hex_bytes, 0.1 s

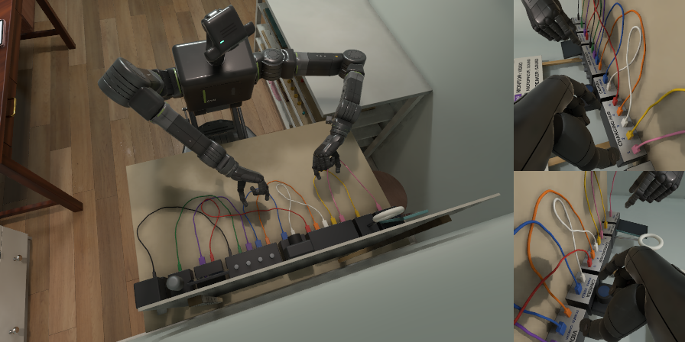R 48 886 311, 25 64 -73, 95 -3 30, 40, tips 15 9 124, 15 84 125, 6 44 75, -10 40 66, -21 39 60. L 306 873 414, 27 63 -73, 93 0 36, 40, tips 15 -9 124, 15 -84 125, 7 -44 74, -10 -40 66, -21 -39 59. Base. Camera 997, 5 90 43, 100 -6 0

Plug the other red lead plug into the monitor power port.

done
